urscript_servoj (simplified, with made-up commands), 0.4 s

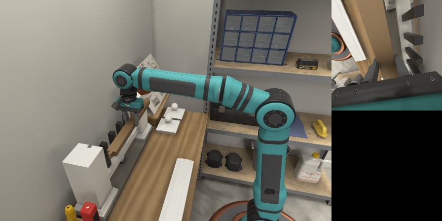R joints -42 4 85 0 91 87, 534 427 1057, 0 0 -100, 71 71 0, 38. Base. Camera -238 686 1637, 73 -41 -54, -50 -87 -1
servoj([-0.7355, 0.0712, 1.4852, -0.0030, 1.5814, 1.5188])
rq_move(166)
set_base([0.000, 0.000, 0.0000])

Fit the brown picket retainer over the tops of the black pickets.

servoj([-0.7056, 0.2618, 1.1824, -0.0028, 1.7024, 1.4800])
rq_move(190)
set_base([0.000, 0.000, -0.0001])
